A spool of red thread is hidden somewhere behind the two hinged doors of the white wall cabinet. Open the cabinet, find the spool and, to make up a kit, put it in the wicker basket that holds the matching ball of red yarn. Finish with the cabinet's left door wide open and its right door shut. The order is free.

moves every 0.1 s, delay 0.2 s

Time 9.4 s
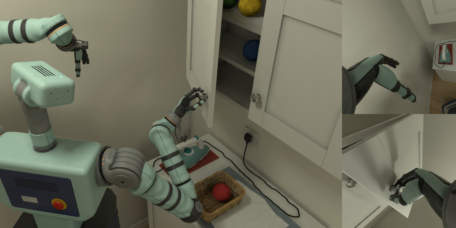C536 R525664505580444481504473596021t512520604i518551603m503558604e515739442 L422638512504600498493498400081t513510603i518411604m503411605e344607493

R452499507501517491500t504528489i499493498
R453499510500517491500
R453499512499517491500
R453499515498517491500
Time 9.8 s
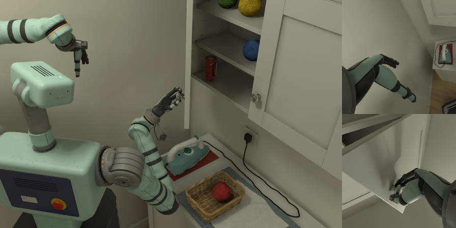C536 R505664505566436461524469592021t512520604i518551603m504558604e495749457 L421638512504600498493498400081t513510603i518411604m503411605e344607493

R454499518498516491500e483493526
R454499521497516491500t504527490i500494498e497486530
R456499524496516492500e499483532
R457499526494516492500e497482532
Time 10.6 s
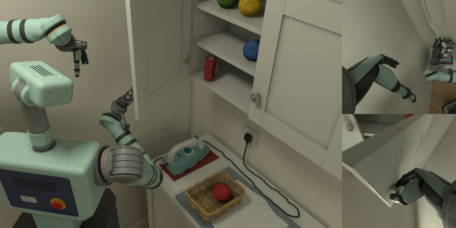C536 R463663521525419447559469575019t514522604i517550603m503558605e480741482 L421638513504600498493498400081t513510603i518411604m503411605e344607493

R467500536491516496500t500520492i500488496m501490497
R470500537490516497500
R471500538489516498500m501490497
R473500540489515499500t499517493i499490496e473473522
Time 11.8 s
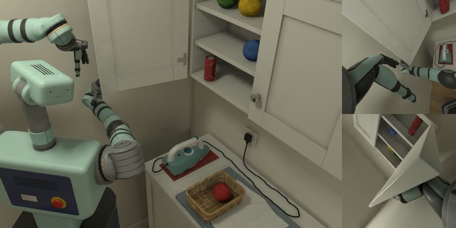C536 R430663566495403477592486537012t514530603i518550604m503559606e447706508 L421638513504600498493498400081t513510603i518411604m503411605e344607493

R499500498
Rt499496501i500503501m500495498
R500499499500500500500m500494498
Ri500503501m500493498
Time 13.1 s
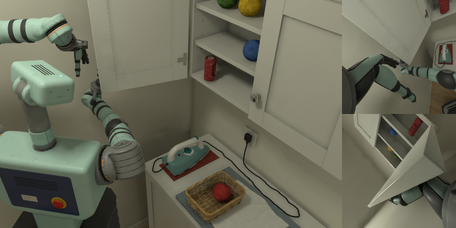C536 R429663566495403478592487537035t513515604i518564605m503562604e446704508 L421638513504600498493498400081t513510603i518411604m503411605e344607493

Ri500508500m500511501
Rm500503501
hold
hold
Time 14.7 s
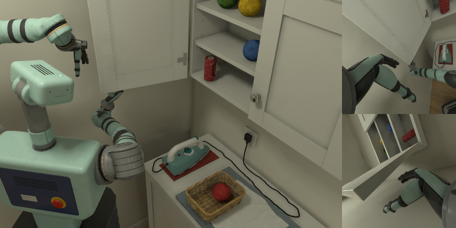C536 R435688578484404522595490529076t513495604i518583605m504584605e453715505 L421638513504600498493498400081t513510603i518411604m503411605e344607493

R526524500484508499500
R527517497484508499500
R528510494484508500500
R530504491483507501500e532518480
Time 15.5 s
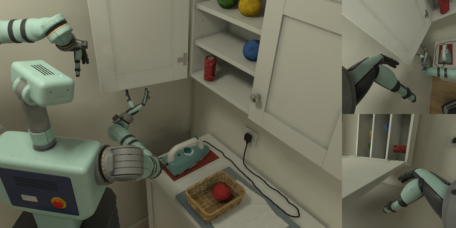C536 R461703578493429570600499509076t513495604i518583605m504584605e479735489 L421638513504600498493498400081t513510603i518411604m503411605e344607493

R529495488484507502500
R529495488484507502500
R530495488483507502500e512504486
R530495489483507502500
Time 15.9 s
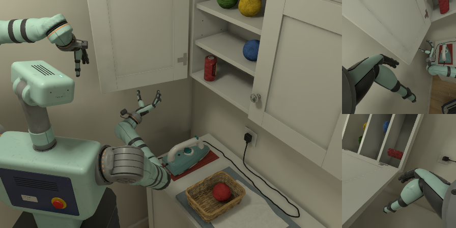C536 R473702574501447585600503501076t513495604i518583605m504584605e487741479 L421638513504600498493498400081t513510603i518411604m503411605e344607493

R530494489484507502500
R529494489484507503500
R529490490484508503500
R529485491484509503500
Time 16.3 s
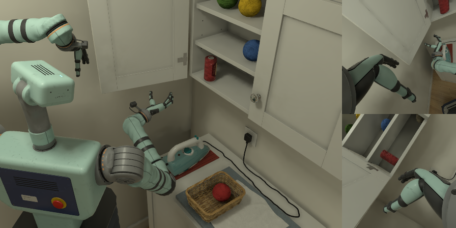C536 R487701569511471595599504489076t513495604i518583605m504584605e492742474 L421638513504600498493498400081t513510603i518411604m503411605e344607493

R529479493485510504500
R528472496486511504500e496486524
R528468497486512504500
R529465497486512504500
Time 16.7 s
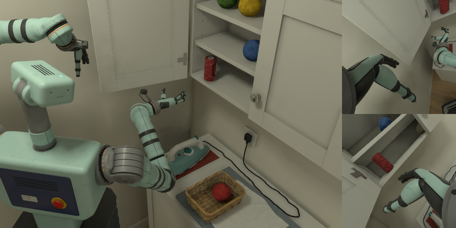C536 R503695566527499596596505473076t513495604i518583605m504584605e492741476 L421638513504600498493498400081t513510603i518411604m503411605e344607493

R529464497487512505500
R529464497487512505500
R527465497487512504500
R524469497489511503500
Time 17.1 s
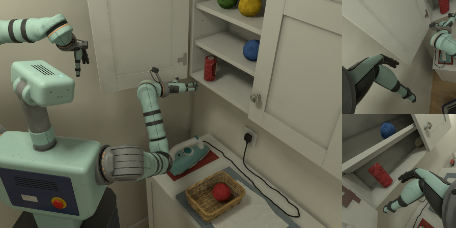C536 R517681565542521588590505456076t513495604i518583605m504584605e489731490 L421638513504600498493498400081t513510603i518411604m503411605e344607493

R519475498491509503500
R513482498494506502500
R507489498497504500500
R502494498499502500500
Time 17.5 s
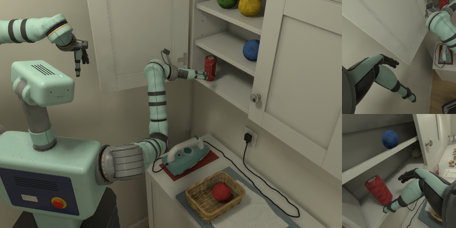C536 R527671564552536578583502444076t513495604i518583605m504584605e486716502 L421638513504600498493498400081t513510603i518411604m503411605e344607493

hold
hold
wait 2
R500498499
hold
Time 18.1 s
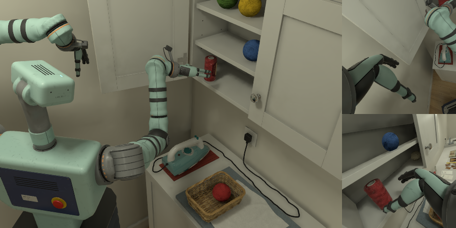C536 R529668564554539575581501441076t513495604i518583605m504584605e486713504 L421638513504600498493498400081t513510603i518411604m503411605e344607493

R500498498
hold
hold
hold
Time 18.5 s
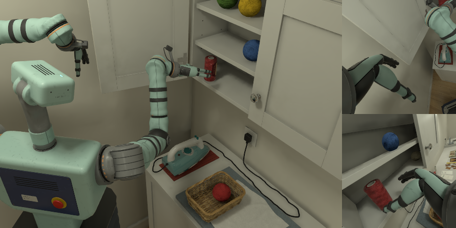C536 R529668564554539575581501441076t513495604i518583605m504584605e486713504 L421638513504600498493498400081t513510603i518411604m503411605e344607493

R501498502t500501500m500499500
R503499505t500509501i500495501m500497500
R507500509t500502500i500498500
R510500514t500507501i500496500m500497500e512491500
R513499517t500517500i500490500m500493500
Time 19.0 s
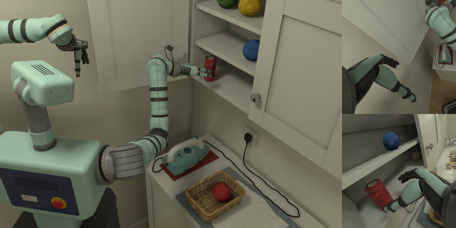C536 R530668565554539575581501441073t513497605i518583606m504583605e487712504 L421638513504600498493498400081t513510603i518411604m503411605e344607493

R515500519t500499499i500501499m500499500
R514500518
R511499515
R507499511i500502500
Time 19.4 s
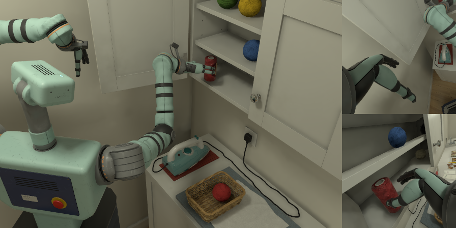C536 R536669574554539574581500441055t513509605i518575606m504578605e491707505 L421638513504600498493498400081t513510603i518411604m503411605e344607493

R504499506t500498500m500501500
R501498502
hold
hold
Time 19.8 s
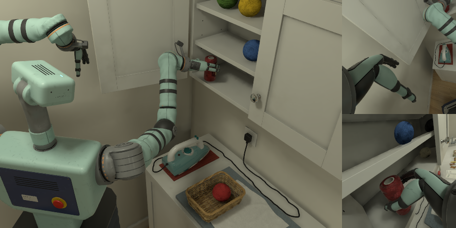C536 R540670579554539575581501441069t513499604i518581605m504580605e492703506 L421638513504600498493498400081t513510603i518411604m503411605e344607493

hold
Rt500504500i500497500m500497500
Rt500506500i500495500m500495500
Rt500506500i500495500m500495500
Rt500506500i500495500m500495500
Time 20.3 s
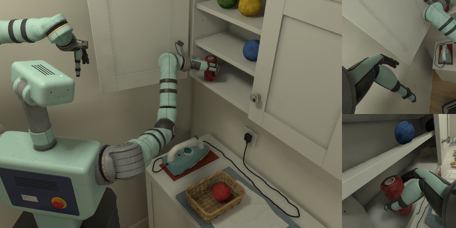C536 R541670580554539575581501441069t513499604i518580605m504580605e493703506 L421638513504600498493498400081t513510603i518411604m503411605e344607493

Rt500506500i500495500m500495500
Rt500506500i500495500m500495500
Rt500505500i500495500m500495500
Rt500501500i500499500m500495500
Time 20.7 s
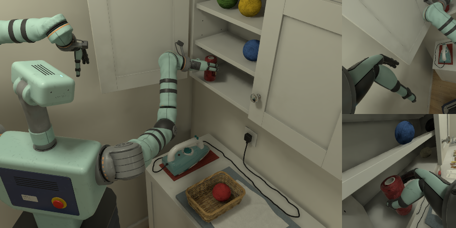C536 R541670580554539575581501441053t513507604i518573605m504573605e493703506 L421638513504600498493498400081t513510603i518411604m503411605e344607493

Rt500504500i500498500m500499500
Rt500513499i500493500m500497500
Rt501522497i500487499m500495499
Rt501523497i499486499m500493499
Rt502523496i499484498m500491498
hold
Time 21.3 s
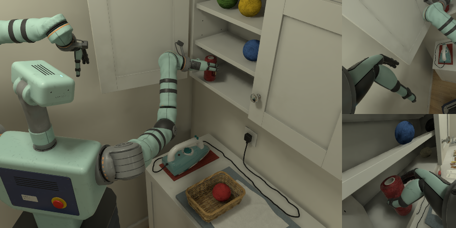C536 R541670580554539575581501441048t513510604i518571605m504571605e493703506 L421638513504600498493498400081t513510603i518411604m503411605e344607493

hold
R498496497m500492499
R497494495
R494493488
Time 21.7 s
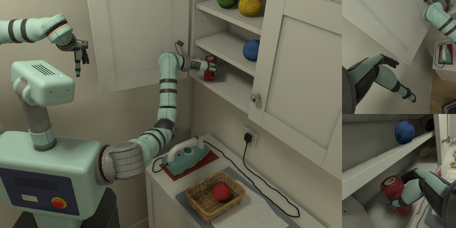C536 R541670579554539575581501441047t513510605i517570605m504570605e493703506 L421638513504600498493498400081t513510603i518411604m503411605e344607493

R489492480
R485492471
R481494464
R480499460499500499500e492523492
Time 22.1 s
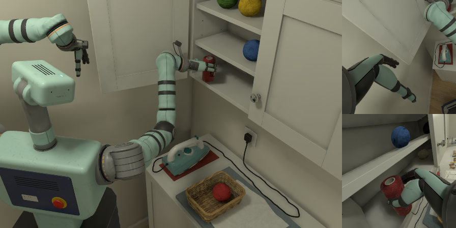C536 R538667573554539575581501442047t513510605i517570605m503570605e492705505 L422638513504600498493498400081t513510603i518411604m503411605e344607493

R482505459
R486512460498501498500
R489520462497501497500
R493528463496501497500
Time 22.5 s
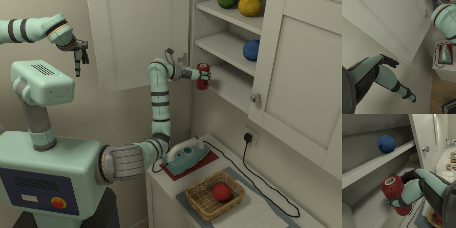C536 R530669556554538575582499442047t513510605i517570605m503570605e488716501 L421638513504600498493498400081t513510603i518411604m503411605e344607493

R497534465495501497500
R499538467496502497500e502536463
R501540469498504498500e504534459
R502542472499506499500e502530459
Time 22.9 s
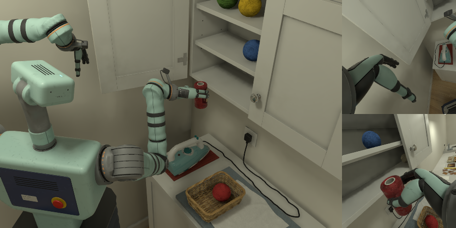C536 R528682540556539573581492442047t513510605i517570605m503570605e485732491 L421638513504600498493498400081t513510603i518411604m503411605e344607493

R503543474500507500500e501526458
R504544476501508501500t501523496e500522459
R504545477501509502500e500518460
R504545478501509502500
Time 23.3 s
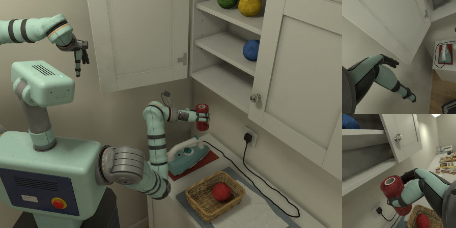C536 R530702528563539568576490435047t513510605i517570605m503570605e487746472 L422638513504600498493498400081t513510603i518411604m503411605e344607493

R504544478501509501500
R504544478502509501500
R504544478502509502500
R504544478501509502500
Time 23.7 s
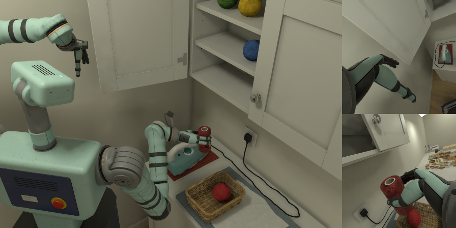C536 R532723518571538559566493425047t512510605i517570605m503570605e487753453 L421638513504600498493498400081t513510603i518411604m503411605e344607493

R504543478501508502500e503502471
R504544478502508501500e505500473
R504543478502509501500e502499478
R504538480501508502500
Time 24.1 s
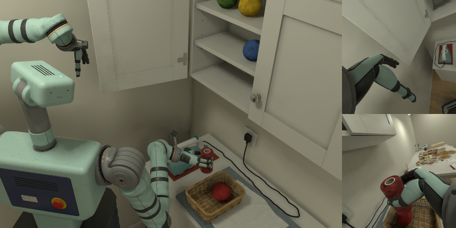C536 R535743508577538551556497417047t512510605i517570605m503570605e487755439 L421638513504600498493498400081t513510603i518411604m503411605e344607493

R502531484501506502500
R501522488501505501500
R501513492
R500505496500501501500
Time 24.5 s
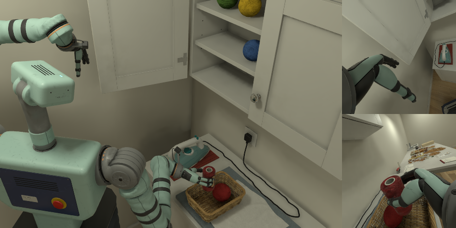C536 R537760500582538543547500411047t512510605i517570605m503570605e489754431 L422638513504600498493498400081t513510603i518411604m503411605e344607494

hold
hold
hold
hold
hold
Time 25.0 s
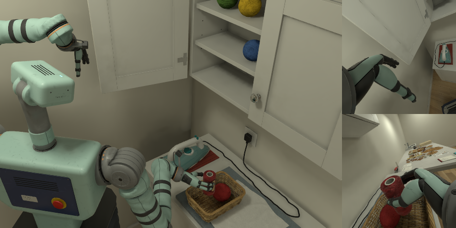C536 R538763499582539541545500411047t512510605i517570605m503570605e489754430 L422638513504600498493498400081t513510603i518411604m503411605e344607493

R498498500
hold
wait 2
R499502499
R499507499
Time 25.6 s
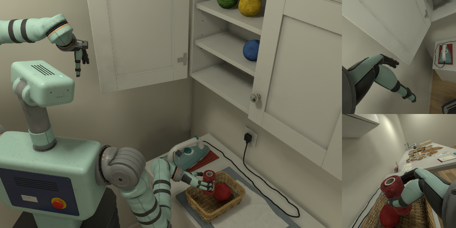C536 R537763499582539541545500411047t512510605i517570605m503570605e489754430 L422638513504600498493498400081t513510603i518411604m503411605e344607493

R499513499
R499518500
R499524500
R499527499e510497503
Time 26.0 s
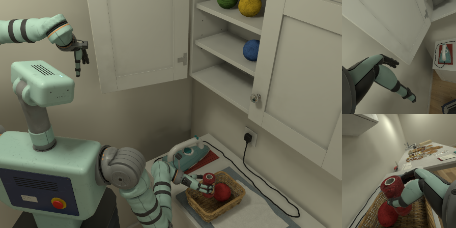C536 R538768499582539541545500411047t512510605i517570605m503570605e490754430 L421638513504600498493498400081t513510603i518411604m503411605e344607493

R499526499
R499521499
R499514499
R498509499
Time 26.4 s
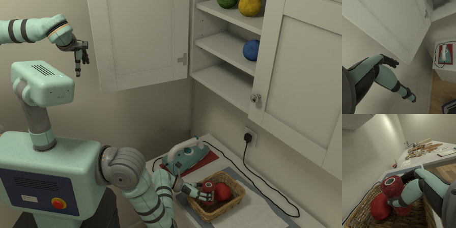C536 R538780499583538541545500411047t512510605i517570605m503570605e493753431 L422638513504600498493498400081t513510603i518411604m503411605e344607493

hold
hold
R499498500
hold
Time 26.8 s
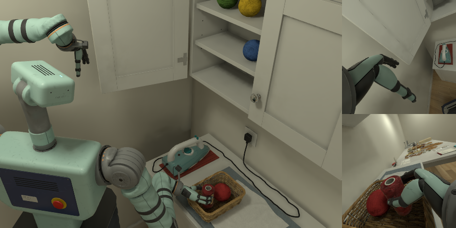C536 R537784499582539541545500411047t512510605i517570605m503570605e493753432 L422638513504600498493498400081t513510603i518411604m503411605e344607493

hold
R499500499
R499503499
R499503499
R499503499
R499503500
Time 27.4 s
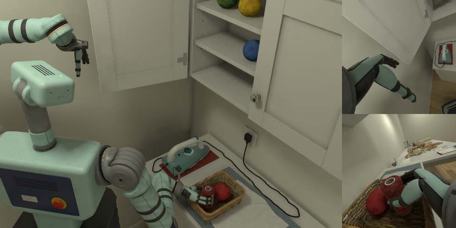C536 R538785499582539541545500411047t512510605i517570605m503570605e493753432 L422638513504600498493498400081t513510603i518411604m503411605e344607493

R499503500
R499498499
R499497500
hold
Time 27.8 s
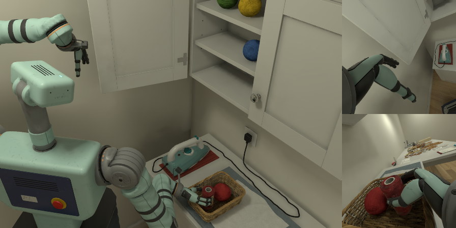C536 R538787499583538542545500411047t514510605i518570605m504570605e493753433 L421638513504600498493498400081t513510603i518411604m503411605e344607493

hold
hold
hold
Rt501518497i500487499m500494499
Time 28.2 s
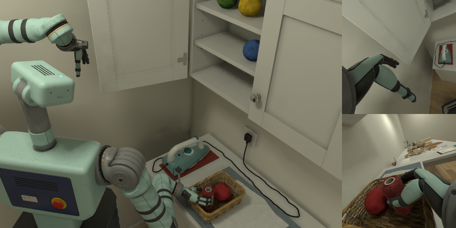C536 R538787499582539541545500411047t513510605i517570605m503570605e493753433 L422638513504600498493498400081t513510603i518411604m503411605e344607493

Rt500507500i500495500m500498500
Rt500499500i500501500m500501500
Rt500499500i500501500m500501500
Rt500499500i500502500m500502500
Rt500498500i500502500m500502500
Rt500494500i500505500m500505500
Rt500489500i500510500m500510500
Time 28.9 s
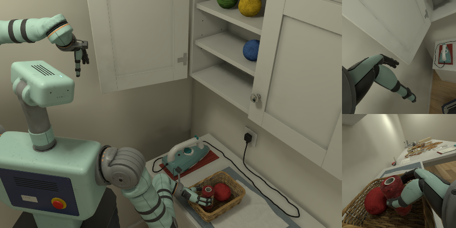C536 R538787499582539541545500411051t513508605i518572605m503572605e493753433 L421638513504600498493498400081t513510603i518411604m503411605e344607493

Rt500488500m500511500
Ri500506500m500507500
hold
hold
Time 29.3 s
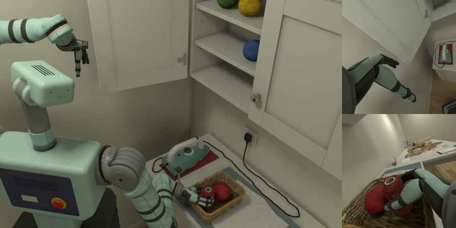C536 R538787499582539541545500411070t513498605i518581606m503581605e493753433 L421638513504600498493498400081t513510603i518411604m503411605e344607493

R498498499t500501500
R496496498
R494493497
R490489495
R486485492
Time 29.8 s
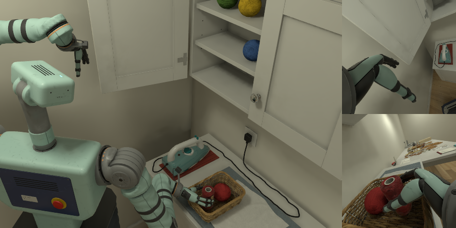C536 R537786499582539542545500411076t513495605i518583606m503584605e493753432 L422638513504600498493498400081t513510603i518411604m503411605e344607493

R482480491
R479477490
R480472491
R483468492
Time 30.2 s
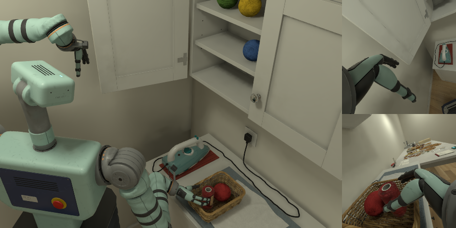C536 R531780496582539542545500411075t513495605i518583606m503584605e488754428 L422638513504600498493498400081t513510603i518411604m503411605e344607493

R487468493
R490470495
R493476497
R496485497
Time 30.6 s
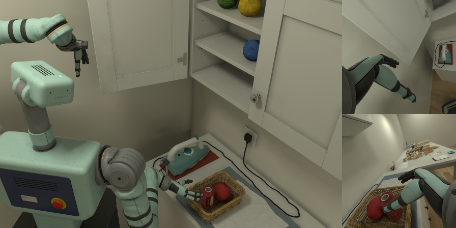C536 R524769492582540542545501411075t513495605i518583606m503584605e477756423 L421638513504600498493498400081t513510603i518411604m503411605e344607493

R498492498
hold
R499498500
hold
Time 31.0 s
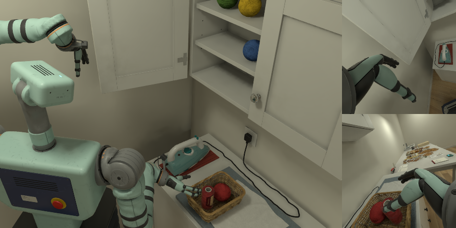C536 R522761491582539542545500411075t513495605i518583606m503584605e472757423 L421638513504600498493498400081t513510603i518411604m503411605e344607493

hold
hold
hold
R500499500
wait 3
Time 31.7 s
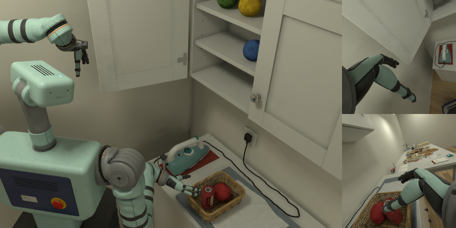C536 R522761491582539541545500411075t513495605i518583606m503584605e472757423 L421638513504600498493498400081t513510603i518411604m503411605e344607493

hold
hold
hold
hold
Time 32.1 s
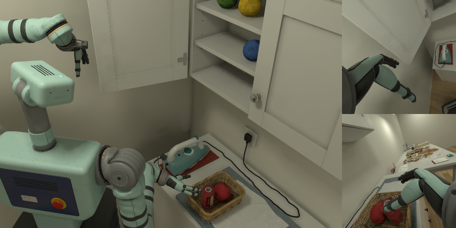C536 R522761491582539541545500411075t513495605i518583606m503584605e472757423 L421638513504600498493498400081t513510603i518411604m503411605e344607493

hold
hold
hold
hold
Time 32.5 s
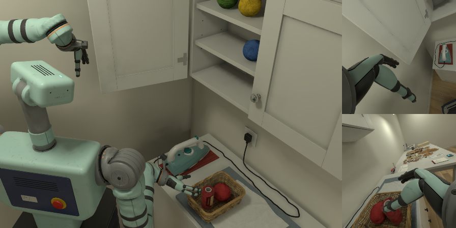C536 R522761491582539541545500411075t513495605i518583606m503584605e472757423 L421638513504600498493498400081t513510603i518411604m503411605e344607493

done
